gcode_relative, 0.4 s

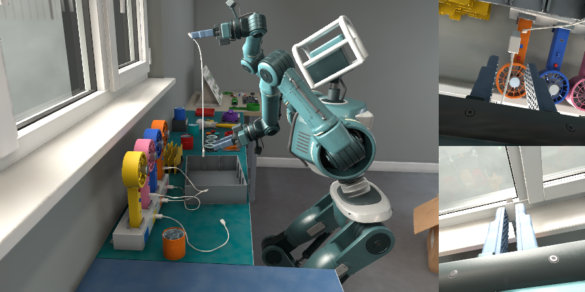R 503 -55 581, 98 -6 -17, -6 -100 0, 11. L 422 -52 188, 91 -5 -41, 6 100 1, 34. Base. Camera 402 1183 631, 1 -94 -34, -100 -2 2

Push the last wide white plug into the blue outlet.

T1 G91 G1 X0.0 Y0.0 Z0.0 A0.0 B0.0 C0.0 S0.0
T2 G91 G1 X19.7 Y-1.2 Z-14.5 A-1.4 B-0.7 C3.1 S33.8
